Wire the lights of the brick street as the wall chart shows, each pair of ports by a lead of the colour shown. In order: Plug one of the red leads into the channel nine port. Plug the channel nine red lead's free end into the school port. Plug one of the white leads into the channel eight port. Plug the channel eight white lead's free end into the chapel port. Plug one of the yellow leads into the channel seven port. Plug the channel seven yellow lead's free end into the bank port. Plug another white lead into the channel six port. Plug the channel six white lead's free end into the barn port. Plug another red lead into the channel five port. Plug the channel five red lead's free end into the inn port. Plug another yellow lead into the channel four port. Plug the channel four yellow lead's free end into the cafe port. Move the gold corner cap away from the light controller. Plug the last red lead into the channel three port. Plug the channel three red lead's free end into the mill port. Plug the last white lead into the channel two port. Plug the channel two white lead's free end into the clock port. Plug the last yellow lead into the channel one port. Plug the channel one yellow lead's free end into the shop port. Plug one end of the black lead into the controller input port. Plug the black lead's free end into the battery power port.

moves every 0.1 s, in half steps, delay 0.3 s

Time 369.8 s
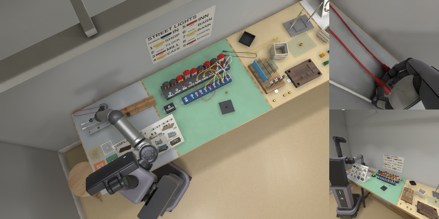C574 R344924371499600500482500598002t515528590i515549591m505537562r491534555e398825331

R500490498r500500498
R500480498m500500497r500500498
R500462498i504482488r500500498
R500448498
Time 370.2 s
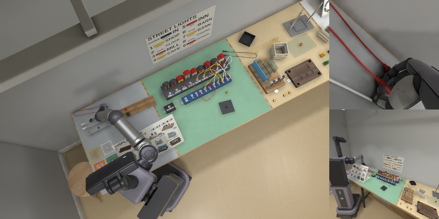C574 R344924371499600500482500598000t515530588i516547590m505537559r491534552e398825331

R500448496i504482487m500500498r500501498
R500458496
R500474496
Rm500501498r500501498
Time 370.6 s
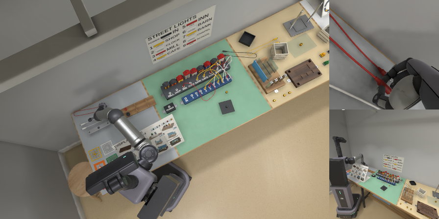C574 R344920371499600500482500598000t514530589i516547591m505537556r491534550e399821332

R502494498
hold
hold
hold
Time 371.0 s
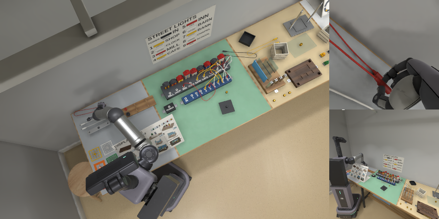C574 R344915371500600500482500598000t514530589i516547591m505537554r491535548e400816332

hold
hold
R500496498
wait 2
R500492498500494500500
R500484498500486502500
R498472498500470504500
R498460498498454508500
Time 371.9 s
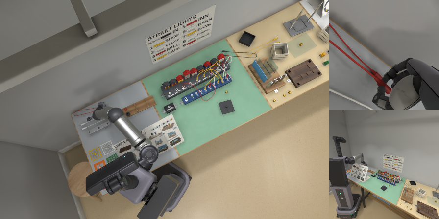C574 R345914371500600500482500598000t514530589i516547591m505538553r491535547e400816332

R498446498498438510500
R500436496496426510500
R500430496494422508500
R498426496494420506500
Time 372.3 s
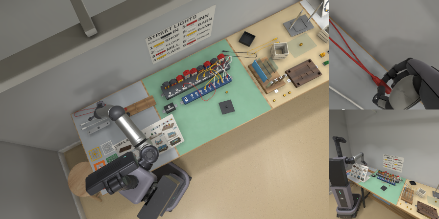C574 R344910371497600499464500593000t514530589i516547591m505538553r491535547e403812334

R496416502500420502500e463426438
R494402506504422500500e449432426
R494390508508424496500e461442434
R496386506510426492500e482454453
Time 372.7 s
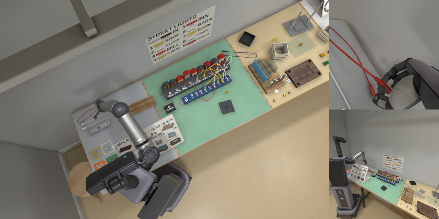C574 R344899371495600493427501569000t514530589i516547591m505538553r491535547e410802336

R498384508516430493500e497460468
R496382510520432493500
R489376512526438495500
R487370511530442497500
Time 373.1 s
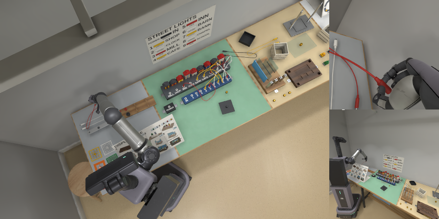C574 R343882373499600498405499532000t514530589i516547591m505538553r491535547e404792325

R483366513532446499500
R483362513534450502500
R481358513536454506500e517468481
R480356509538456508500
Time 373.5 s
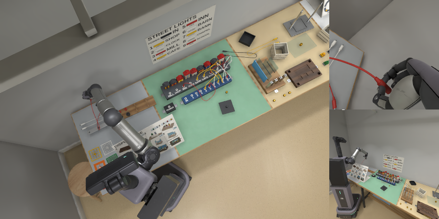C574 R341861375499599512400500496000t514530589i516547591m505538553r491535547e405786322

R480354505537460512500
R480354501535460514500
R482354495535462516500
R483354487535462518500
